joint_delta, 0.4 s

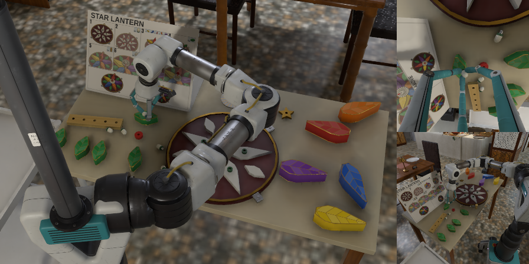R joints 86 46 -82 97 -98 79 104, 592 -123 66, 19 15 -97, -59 80 1, 12, tips 0 -10 199, 12 6 199, -12 6 199. Torso joints 293. Base. Camera -511 -263 1304, 63 -2 -78, -8 -100 -4

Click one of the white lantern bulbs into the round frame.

R404685557447748514337488t500502499i491499497m510499497 B500500500
